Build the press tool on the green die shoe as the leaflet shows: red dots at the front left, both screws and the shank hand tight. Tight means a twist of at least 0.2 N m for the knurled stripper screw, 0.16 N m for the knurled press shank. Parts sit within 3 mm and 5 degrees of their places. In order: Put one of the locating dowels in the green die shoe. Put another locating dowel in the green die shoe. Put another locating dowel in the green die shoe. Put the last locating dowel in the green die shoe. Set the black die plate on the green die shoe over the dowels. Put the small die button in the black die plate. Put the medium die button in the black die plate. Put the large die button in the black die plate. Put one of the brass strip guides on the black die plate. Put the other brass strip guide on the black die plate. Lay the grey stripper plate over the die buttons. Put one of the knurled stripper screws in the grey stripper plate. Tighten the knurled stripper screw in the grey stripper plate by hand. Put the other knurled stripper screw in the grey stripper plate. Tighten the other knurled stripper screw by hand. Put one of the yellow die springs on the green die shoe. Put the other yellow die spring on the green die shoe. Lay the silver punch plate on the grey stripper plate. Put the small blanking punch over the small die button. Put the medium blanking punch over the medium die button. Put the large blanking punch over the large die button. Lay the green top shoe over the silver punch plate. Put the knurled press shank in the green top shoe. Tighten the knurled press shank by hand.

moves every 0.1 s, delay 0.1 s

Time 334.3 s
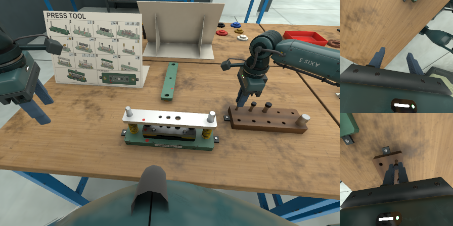C547 R565598350501600499511501599012e609540291 L423569314500600500535500406060e371517259 E495548

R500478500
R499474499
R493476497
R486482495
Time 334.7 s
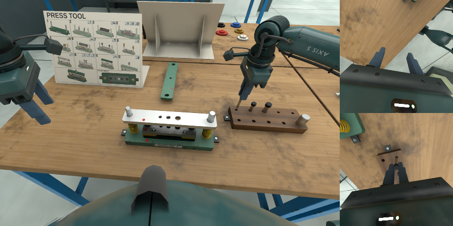C547 R564588350501600499511501599012e609536292 L423569314500600500535500406060e371517259 E495548

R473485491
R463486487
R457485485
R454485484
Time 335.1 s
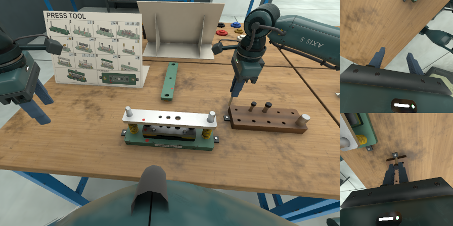C547 R549582345501600499511501599012e604534297 L423569314500600500535500406060e371517259 E495548

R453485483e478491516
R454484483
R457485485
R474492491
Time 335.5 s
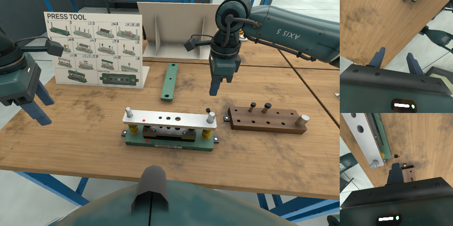C547 R532577340501600499511501599000e596532302 L424569314500600500535500406060e371517259 E495548

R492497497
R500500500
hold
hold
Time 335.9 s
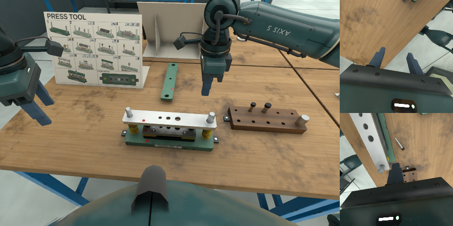C547 R527575338501600499511501599000e591531305 L423569314500600500535500406060e371517259 E495548

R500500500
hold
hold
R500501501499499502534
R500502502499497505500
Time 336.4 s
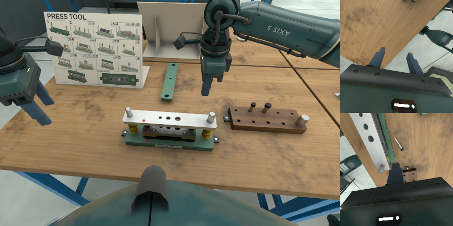C547 R527575338501600499511501599000e592532305 L423569314500600500535500406060e371517259 E495548

R499505503498495509500
R499507504497493512500
R499508505496491514500
R499508505496491516500
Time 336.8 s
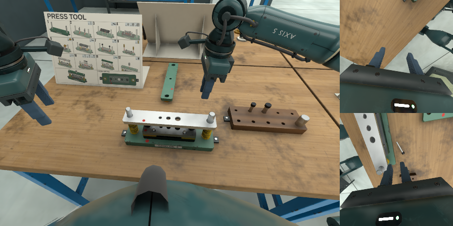C547 R527577339489599496504505600026e595535303 L423569314500600500535500406060e371517259 E495548

R498508505497491517500
R498507506497491516500
R499507506498491516500
R499507505499492517500
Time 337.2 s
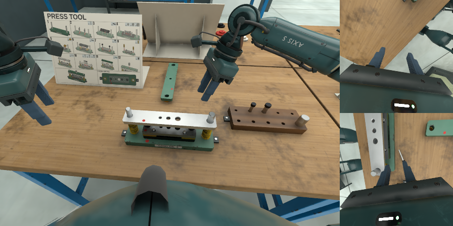C547 R526581342464593487486508599034e600543299 L423569314500600500535500406060e371517259 E495548

R499507505499492517500
R499508506499492517500
R499519505500493516500
R500531504500495513500
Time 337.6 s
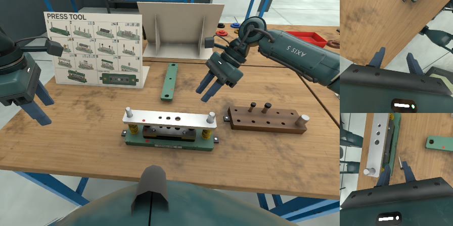C547 R526584344446582482474505597034e602548297 L423569314500600500535500406060e371517259 E495548

R500539502500497508500
R499541501
R499533500
R500522500
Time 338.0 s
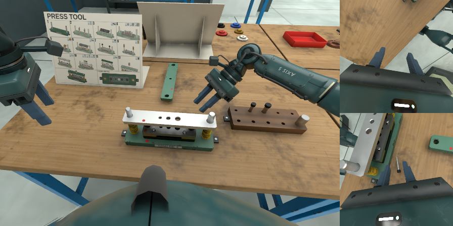C547 R526601345437575479469501595034e600558294 L423569314500600500535500406060e371517259 E495548

R501510500
hold
hold
hold
hold
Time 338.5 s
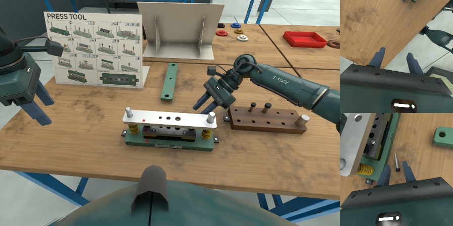C547 R526605345437575479469501595034e600559294 L423569314500600500535500406060e371517259 E495548

R500505499500501500500
R500511499500502500500
R500514499
R500514500
R499513500
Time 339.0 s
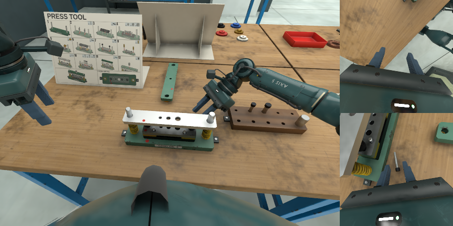C547 R526610345437575480471501596034e600561293 L423569314500600500535500406060e371517259 E495548

R500511500
R500506500
hold
hold
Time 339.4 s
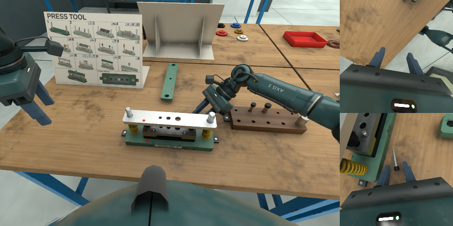C547 R526613345437575480471501596034e599562293 L423569314500600500535500406060e371517259 E495548

R500500500500500500466
hold
hold
hold
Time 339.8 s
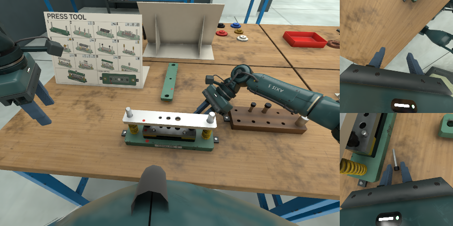C547 R526613345437575480471501596014e599562293 L423569314500600500535500406060e371517259 E495548

hold
hold
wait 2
R500493500
R500486500
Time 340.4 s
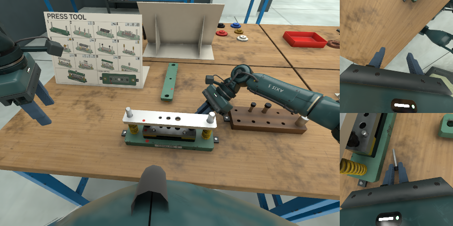C547 R526613345437575480471501596013e600562293 L423569314500600500535500406060e371517259 E495548

R502479500500500498500
R504477500500500496500
R507483502500501491500e502484505
R511491502500502487500e500482507
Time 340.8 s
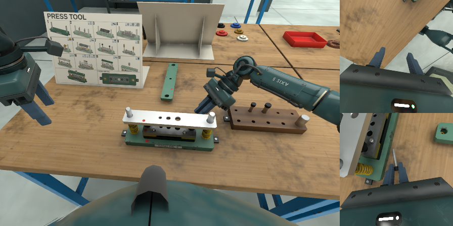C547 R527604345440578481471502596013e601557294 L423569314500600500535500406060e371517259 E495548

R514495502499503484500
R515495502499503482500
R515494503500503481500
R516493503501503481500
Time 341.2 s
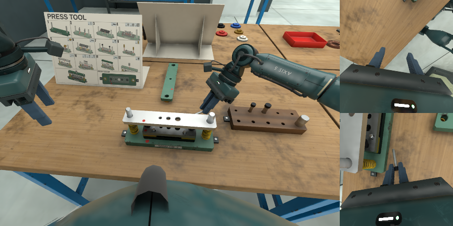C547 R532602346457588481476509597013e600552297 L423570314500600500535500406060e371517259 E495548

R517493503501503482500
R516493503501503482500
R516493503501503482500
R516492503501503481500
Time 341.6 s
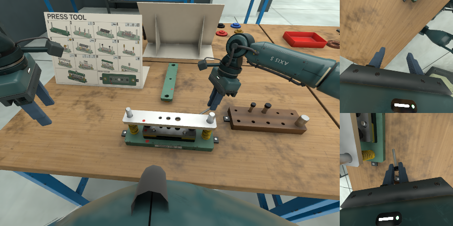C547 R540599347485598483485514598013e597544301 L423570314500600500535500406060e371517259 E495548

R516492503501503481500
R516492503502503482500
R516491503503504482500
R517491502503504482500
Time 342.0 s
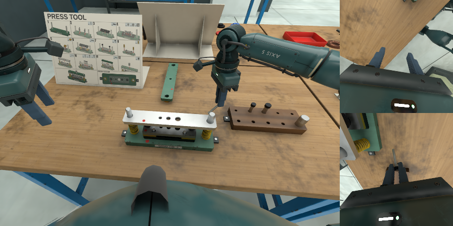C547 R547595348512598485494516599013e593540304 L424570314500600500535500406060e371517259 E495548

R516491502503503482500e489482507 Le500501500
R516491503503503482500e487475507 Le500501500
R515490503503503482500e485473507
R516490503503503482500e484475506
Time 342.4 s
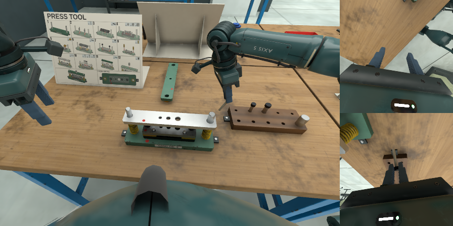C547 R553591349534593488502512599013e589533306 L423569314500600500535500406060e371517259 E495548

R516489503504503482500e483475505
R515489503504503482500e482477504
R514490503504502483500e481480504
R513492502504502485500e486488503
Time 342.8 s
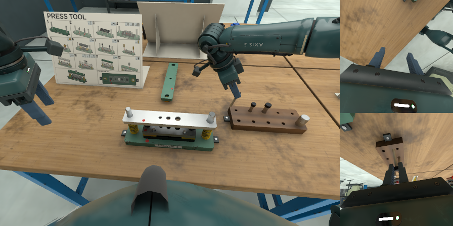C547 R560587350558581490509506599013e582522308 L423569314500600500535500406060e371517259 E495548

R509501502503501490500
R505511501502501494500
R502516500
R500515500
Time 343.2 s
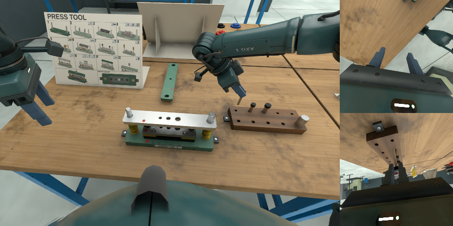C547 R565588351570570491512500599013e577522310 L423570314500600500535500406060e371517259 E495548

R500509500
hold
hold
hold
hold
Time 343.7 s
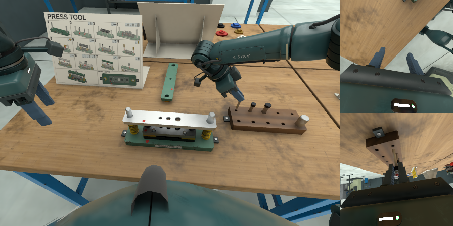C547 R565591351570571492512500599013e577523310 L423570314500600500535500406060e371517259 E495548

R500504500
R500508501
R500510501
R500510500
R500512499
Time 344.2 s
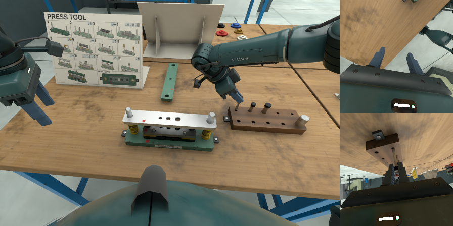C547 R565594351570570491512500599013e576525311 L423570314500600500535500406060e371517259 E495548

R499513500
R499511500
R500509500
R500506500
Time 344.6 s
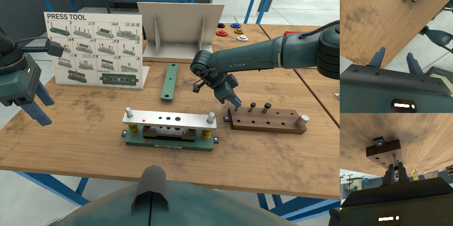C547 R565599351571570491512500599013e575528311 L423570314500600500535500406060e371517259 E495548

hold
hold
R500501500500500500513
hold
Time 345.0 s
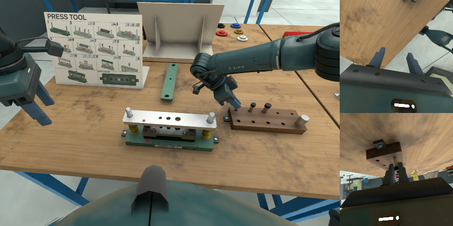C547 R565600351571570492512500599013e575528311 L424570314500600500535500406060e371517259 E495548

hold
hold
hold
hold
R500493500
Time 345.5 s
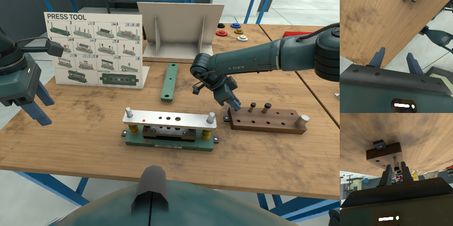C547 R565600351571570492512500599026e575529311 L423570314500600500535500406060e371517259 E495548

R500485500500500500510
R499476501
R500473500500500501500
R500480500500500505500
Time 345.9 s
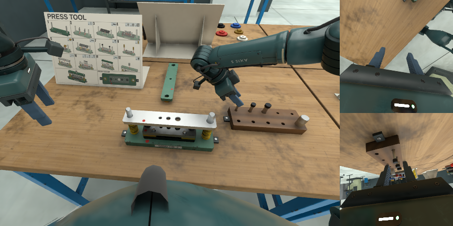C547 R565592351570571492512500599036e577524310 L424570314500600500535500406060e371517259 E495548

R501491500501500510500
R501497500501500514500
R501499500501500517500
R500499500502500518500
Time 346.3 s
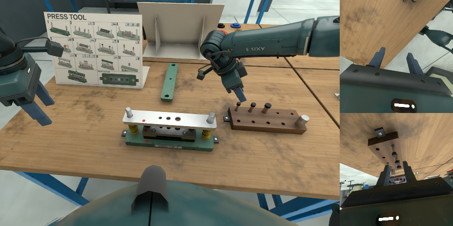C547 R565589351558581493512500599036e583521308 L423570314500600500535500406060e371517259 E495548

R501499500502500518500
R501499500501500518500
R500498500501500518500
R500498500501500518500
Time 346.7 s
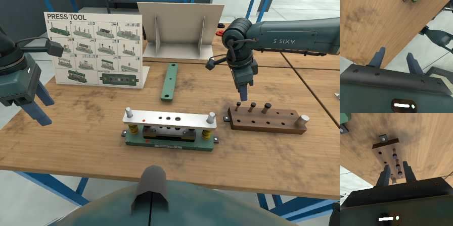C547 R565589351531595496511500599036e598522300 L423570314500600500535500406060e371517259 E495548

R500498500502500517500
R500498500502500516500
R500499499501500515500
R500507500500500511500
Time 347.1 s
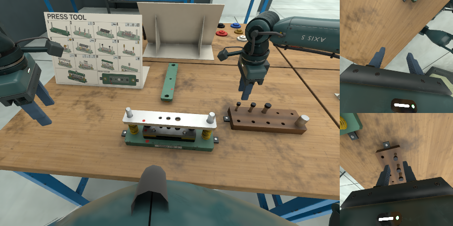C547 R565588351507600499511500599036e607524293 L423570314500600500535500406060e371517259 E495548

R500515500500500507500
R500517500e503503497
R500515500e500502500
hold
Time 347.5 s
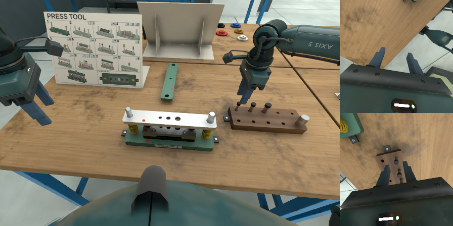C547 R565594351501600499511500599036e608526292 L423569314500600500535500406060e371517259 E495548

R500503500
hold
hold
hold
R500505500500500501500
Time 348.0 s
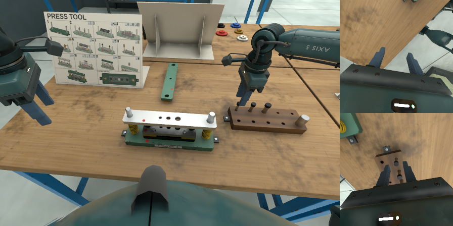C547 R565595351501600499511500599036e608527292 L424569314500600500535500406060e371517259 E495548

R500511500
R501512500
R500510500
hold
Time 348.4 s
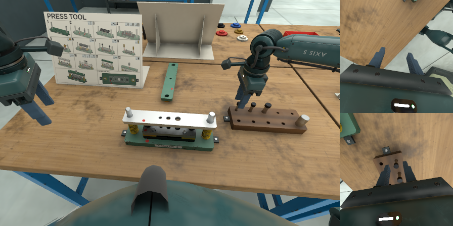C547 R565599351500600500511500599036e608529293 L424569314500600500535500406060e371517259 E495548

R500502500
hold
R500500500500500500465
hold
hold
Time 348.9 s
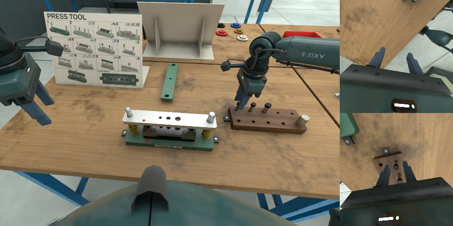C547 R565600351500600500511500599029e608529293 L423569314500600500535500406060e371517259 E495548

hold
hold
hold
hold
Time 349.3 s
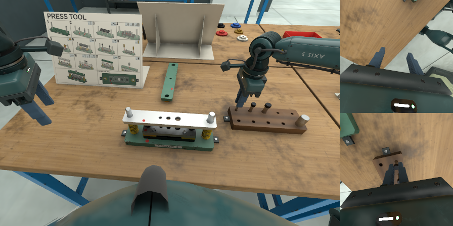C547 R565600351500600500511500599013e608529293 L423569314500600500535500406060e371517259 E495548

hold
R501494500
R501486500
R500478500
R498473499
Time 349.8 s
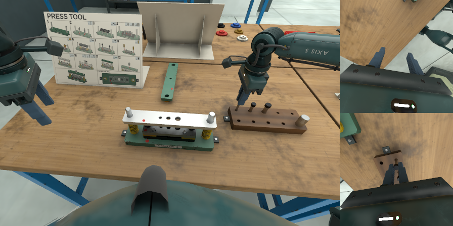C547 R565596351500600500511500599013e608528292 L423569314500600500535500406060e371517259 E495548

R493476498
R485481495
R473485490
R463486487
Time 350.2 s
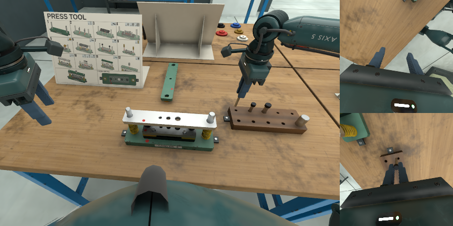C547 R558586348500600500511500599013e607524293 L423569314500600500535500406060e371517259 E495548

R457486485e483488512
R455485484
R453484483
R454485483
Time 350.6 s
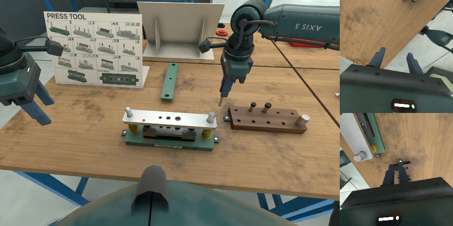C547 R539579342500600500511500599013e598519299 L424569314500600500535500406060e371517259 E495548

R453484483
R454485483500500500500
R454485483e467487513
R454485484e466486511
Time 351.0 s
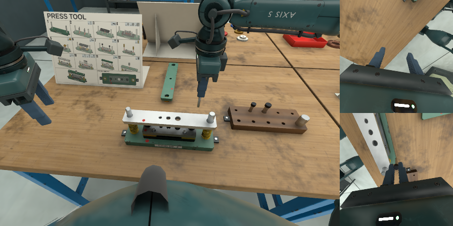C547 R518572335501600500511500599013e586514305 L424569314500600500535500406060e371517259 E495548

R454484484e464488510
R455485484e463489508
R460487486
R467490488
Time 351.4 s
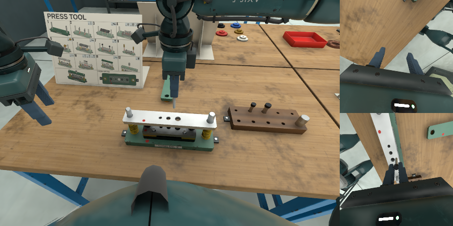C547 R499566329501600500511500599013e570509309 L424569314500600500535500406060e371517259 E495548

R479501492
R489512496
R496517499
R499515500
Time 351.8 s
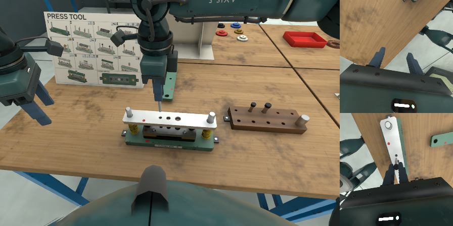C547 R493569327500600500511500599013e565510310 L424569314500600500535500406060e371517259 E495548

R500508500
hold
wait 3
R500503501
R500507501
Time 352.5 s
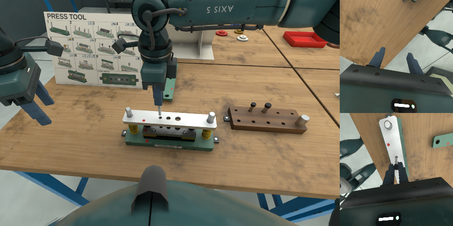C547 R493571327500600500511500599013e565512310 L423569314500600500535500406060e371517259 E495548

R500510500
R500509500
R500508500
R500507500
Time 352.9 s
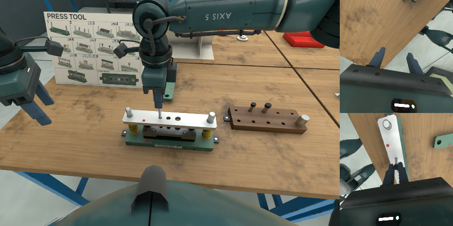C547 R493575328500600500511500599013e564513311 L423569314500600500535500406060e371517259 E495548

hold
R500501500
hold
hold
R500504500
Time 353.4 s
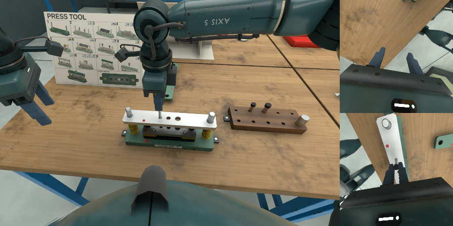C547 R493577328500600500511500599013e564514311 L423569314500600500535500406060e371517259 E495548

R500509500
R500514500
R500517500
R500519500
